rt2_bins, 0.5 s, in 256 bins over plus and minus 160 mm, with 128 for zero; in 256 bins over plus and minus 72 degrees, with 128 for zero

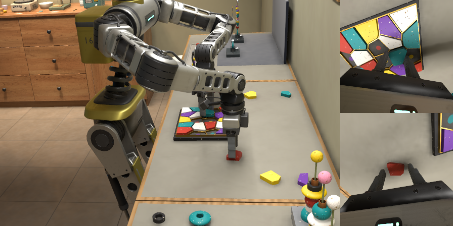R 399 -227 30, 1 0 -100, 1 100 0, 61. L 284 24 43, 0 0 -100, 40 92 0, 43. Base. Camera 504 -1385 661, -22 89 -40, 97 22 -7

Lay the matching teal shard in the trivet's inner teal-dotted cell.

0 128 128 121 128 128 128 157 128 128 122 128 128 128 121 128 128 128
